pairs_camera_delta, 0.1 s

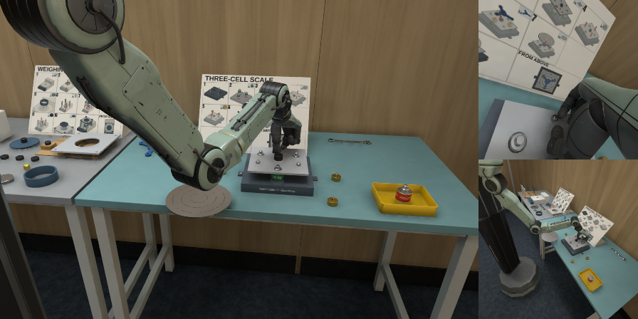R 145 -27 1180, 0 90 43, 52 -37 77, 6, tips 23 39 128, 24 76 131, 8 52 90, -13 49 79. Base. Camera 1405, 0 -90 -44

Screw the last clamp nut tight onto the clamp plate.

position x=+8 y=-5 z=+8 rotation rx=+0.0 ry=+0.0 rz=+0.0 grip=-1 thumb thumb_x=+0 thumb_y=-1 thumb_z=+1 index index_x=+0 index_y=-3 index_z=-1 middle middle_x=+0 middle_y=+0 middle_z=+0 ring ring_x=+0 ring_y=+0 ring_z=+0 | base forward=+0 left=+0 turn_left=+0.0
